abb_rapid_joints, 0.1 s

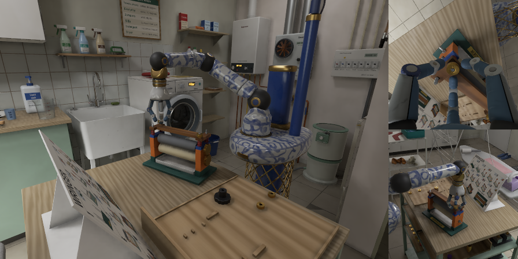R joints 77 57 86 90 -58 87 -109, 484 -243 200, 0 -1 -100, -49 87 -1, 34, tips 0 -25 146, 22 13 146, -22 13 146. Torso joints 568. Base. Camera 1005 517 444, -66 -69 -30, -72 69 1
MoveAbsJ [77.2,57.3,86.3,89.7,-57.9,86.9,-108.8], vmax, fine, tool0;
g_MoveTo 34.4;
Set_thumb [0.0,-25.2,146.4];
Set_index [21.6,12.5,146.2];
Set_middle [-21.9,12.8,146.3];
Set_torso [567.9];
Set_base [0.0,0.0,0.0];

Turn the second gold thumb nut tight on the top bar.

MoveAbsJ [77.4,61.2,90.2,89.8,-61.6,90.2,-134.8], vmax, fine, tool0;
g_MoveTo 34.3;
Set_thumb [0.0,-25.7,146.5];
Set_index [22.1,11.8,146.7];
Set_middle [-22.0,12.9,146.3];
Set_torso [568.8];
Set_base [0.0,0.1,0.0];
